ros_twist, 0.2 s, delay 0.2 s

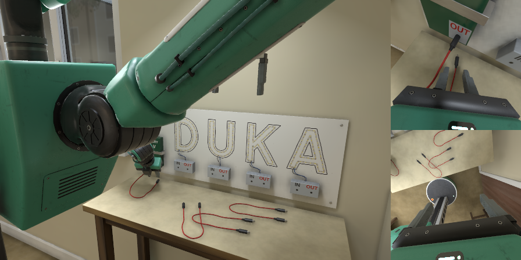R 371 -338 490, 0 0 -100, 0 -100 0, 110. L 588 155 65, 57 26 -78, 41 -91 0, 32. Camera -210 -586 532, 82 52 -23, 54 -84 0

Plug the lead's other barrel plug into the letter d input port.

right_twist: {linear: {x: -0.002, y: -0.002, z: 0.000}, angular: {x: 0.00, y: 0.00, z: 0.00}}
right_gripper: {position: 0.110}
left_twist: {linear: {x: -0.001, y: -0.002, z: 0.001}, angular: {x: 0.00, y: 0.00, z: 0.00}}
left_gripper: {position: 0.032}
